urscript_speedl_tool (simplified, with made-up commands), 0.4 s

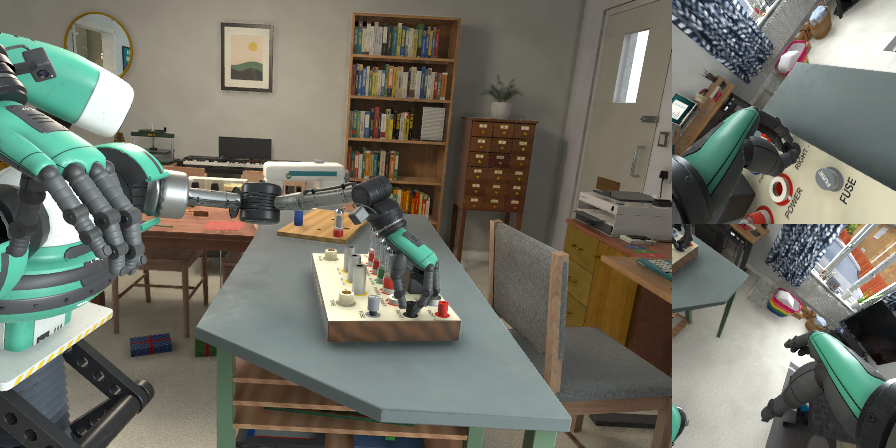R -236 147 442, 1 100 0, 99 -1 -15, 96, tips 15 -12 123, 21 106 124, 4 106 125, -13 107 122, -28 104 102. L 161 360 868, -2 100 -1, -90 -1 45, 9, tips 23 -34 124, 24 -60 125, 5 -56 124, -10 -43 56, -22 -42 51. Base. Camera 433, 1 24 97, 100 -5 0

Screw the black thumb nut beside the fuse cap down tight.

right: speedl(in_tool([0.000, 0.000, 0.000, 0.00, 0.00, 0.00]), a=5)
right: rq_move(0)
right: set_thumb([0.000, 0.000, 0.000])
right: set_index([0.000, 0.000, 0.000])
right: set_middle([0.000, 0.000, 0.000])
right: set_ring([0.000, 0.000, 0.000])
right: set_little([0.000, 0.000, 0.000])
left: speedl(in_tool([0.000, 0.001, -0.051, 0.00, 0.00, 0.00]), a=5)
left: rq_move(210)
left: set_thumb([0.000, 0.011, 0.001])
left: set_index([0.001, -0.009, 0.000])
left: set_middle([-0.001, -0.010, 0.000])
left: set_ring([0.000, 0.000, 0.000])
left: set_little([0.000, 0.000, 0.000])
set_base([0.000, 0.000, 0.000])
